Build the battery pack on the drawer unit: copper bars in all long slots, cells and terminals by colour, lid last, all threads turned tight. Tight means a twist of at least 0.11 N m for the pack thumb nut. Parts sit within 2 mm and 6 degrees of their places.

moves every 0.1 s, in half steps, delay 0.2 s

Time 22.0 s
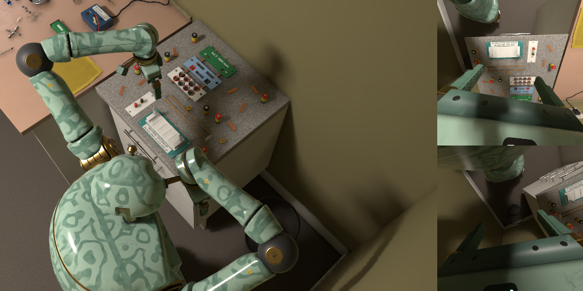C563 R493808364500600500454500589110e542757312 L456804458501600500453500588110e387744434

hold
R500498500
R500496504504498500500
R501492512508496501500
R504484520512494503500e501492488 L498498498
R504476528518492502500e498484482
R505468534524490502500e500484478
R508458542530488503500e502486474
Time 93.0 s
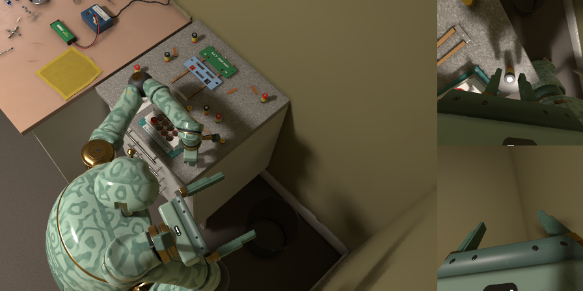C563 R515693317589489545545503411110e503760297 L489872423500600500496500400036e443832476

hold
L498496500
L496482502500500500494
L493462507
L481430525
L468408547
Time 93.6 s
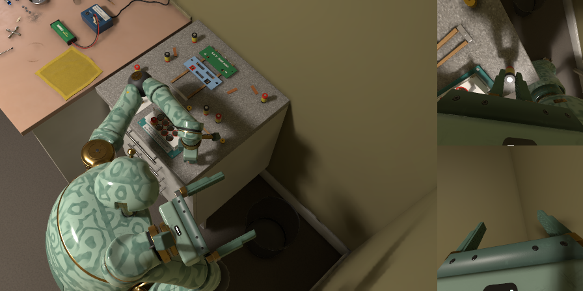C563 R516693317589489545545503411110e503760297 L488870423500600500496500400022e443832477

L450416569
L438438583
L433466591
L431490594
L431508594
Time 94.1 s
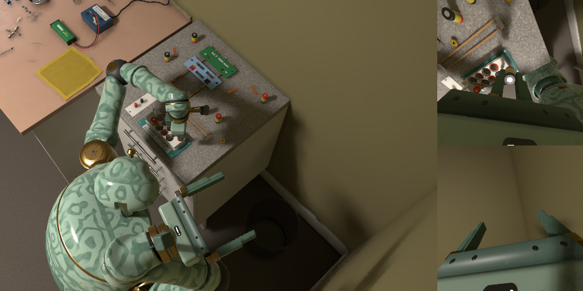C563 R515693317589489545545503411110e503761297 L477851439501600500496500400022e426821480

L435518589
L445530576
L457542558
L472542536
L488534516
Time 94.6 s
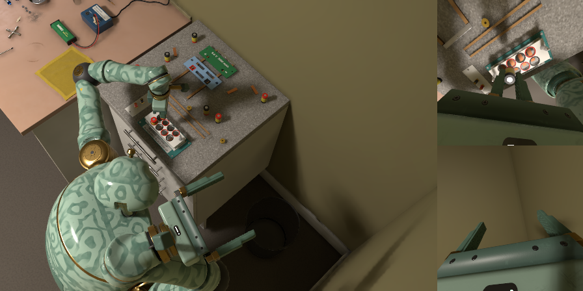C563 R515693317589489545545503411110e503760297 L461855462501600499496499400022e397825479

L497518504
hold
hold
hold
L498502498
L498506498
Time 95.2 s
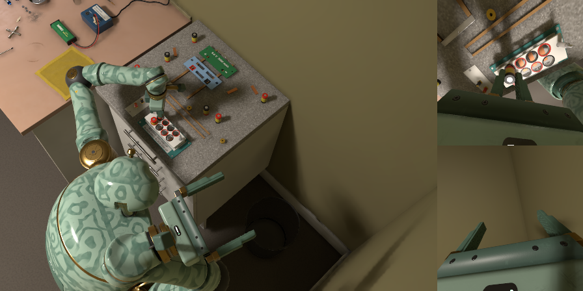C563 R515693317589489545545503411110e503760297 L458861465500600500496500400022e390827477

L498506498
L500504500
L500504500
L500506500
hold
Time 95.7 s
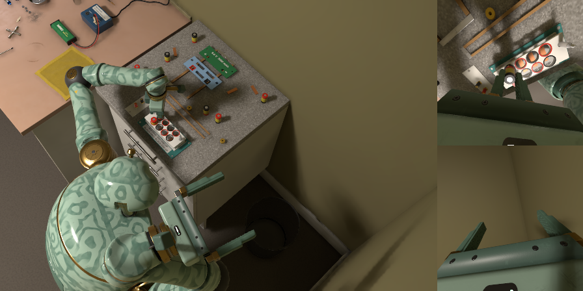C563 R515693317589489545545503411110e503760297 L458863465500600500496500400022e390827477

hold
hold
L498512498
L498526498
L500524500
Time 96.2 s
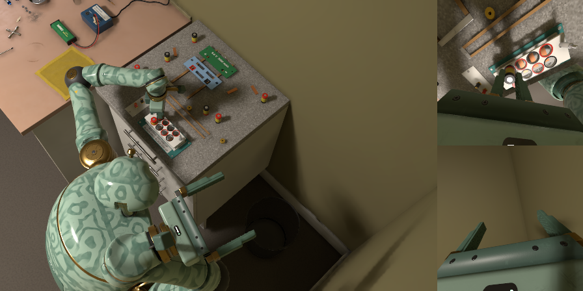C563 R515693317589489545545503411110e503760297 L458864465500600500496500400022e389828477

L500512500
L500504498
L498502498500500500510
L498500500500500500506
L500496500
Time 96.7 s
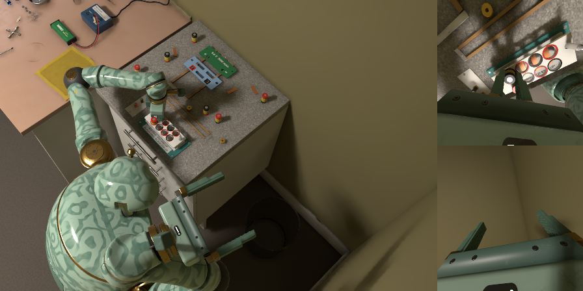C563 R515693317589489545545503411110e503760297 L458868465500600500497500400027e388828476

L500482500
L500468500
L504468499
L510476503500500500508
L534488510
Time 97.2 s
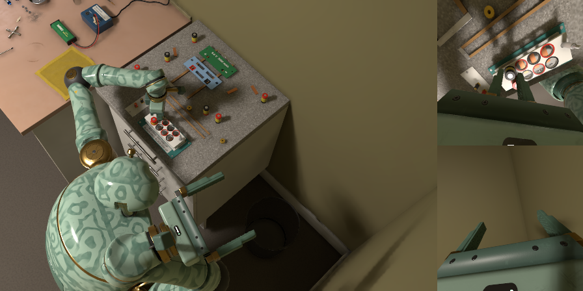C563 R515693317589489545545503411110e503760297 L458864465500600500497500400028e389828477

L561496516
L590500525e585486519
L611502530
L621500533
L619502531
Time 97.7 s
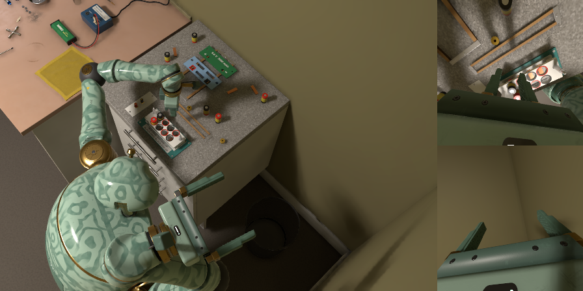C563 R515693317589489545545503411110e503760297 L474862470500600499497499400036e402826480

L600502527
L575504521
L546510512
L521516505
hold
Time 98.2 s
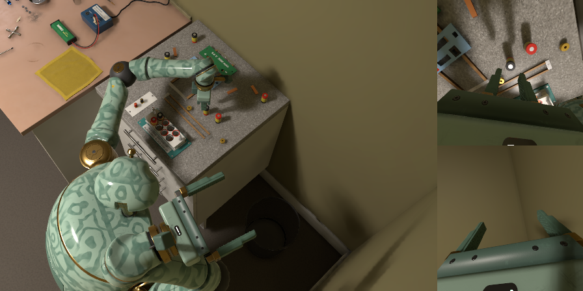C563 R516693317589489545545504411110e503760297 L500863476500600499497499400036e428823480

hold
L498500500
hold
L500502500500500500497
L500516498500500500497
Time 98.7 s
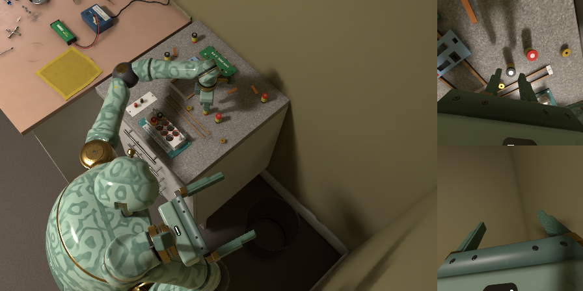C563 R515693317589489545545503411110e503760297 L501865477500600500497500400036e430824480

L501532494
L499532496
L500524498
hold
L500504500
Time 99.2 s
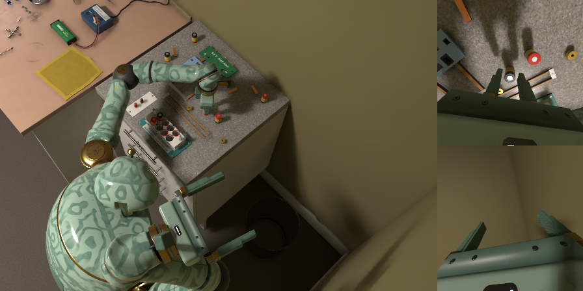C563 R516693317589489545545503411110e503760297 L502871476500600500497500400033e430827480

hold
L498500500500500500485
L498498498
hold
hold
